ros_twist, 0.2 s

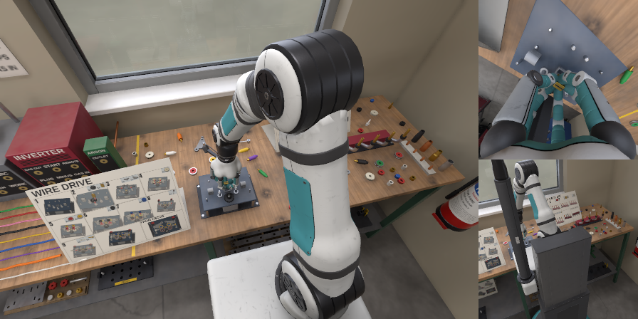R 455 117 973, -5 7 -100, -30 -95 -5, 14, tips 0 -14 147, 12 -4 146, 10 13 146, -8 11 146, -12 -4 147. Base. Camera 14 171 1701, 59 -14 -80, -23 -97 0

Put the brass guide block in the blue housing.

twist: {linear: {x: 0.003, y: 0.000, z: -0.015}, angular: {x: 0.00, y: 0.00, z: 0.00}}
gripper: {position: 0.000}
thumb: {thumb_x: 0.000, thumb_y: 0.000, thumb_z: 0.000}
index: {index_x: 0.000, index_y: 0.000, index_z: 0.000}
middle: {middle_x: 0.000, middle_y: 0.000, middle_z: 0.000}
ring: {ring_x: 0.000, ring_y: 0.000, ring_z: 0.000}
little: {little_x: 0.000, little_y: 0.000, little_z: 0.000}
cmd_vel: {linear: {x: 0.000, y: 0.000}, angular: {z: 0.00}}
